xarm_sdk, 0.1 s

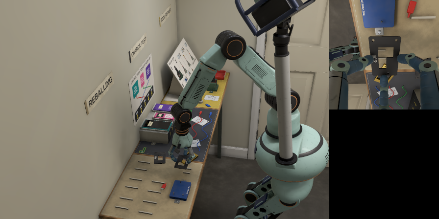R 337 289 875, 1 -2 -100, 93 -36 1, 52, tips 0 -32 146, 32 19 147, -28 16 146. Base. Camera -209 1445 1958, 40 -74 -54, -90 -44 -6
arm.set_servo_cartesian([336.8, 289.4, 875.5, 179.2, 1.0, 69.0])
arm.set_gripper_position(310)
arm.move_thumb(0.0, -32.4, 146.1)
arm.move_index(31.9, 19.5, 146.7)
arm.move_middle(-27.8, 15.7, 146.4)
base.move(0.0, 0.0, 0.0)

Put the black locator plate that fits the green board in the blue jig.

arm.set_servo_cartesian([322.1, 340.0, 866.5, 179.3, 0.3, 69.5])
arm.set_gripper_position(221)
arm.move_thumb(0.0, -28.1, 144.9)
arm.move_index(25.9, 14.7, 145.0)
arm.move_middle(-23.8, 13.5, 145.2)
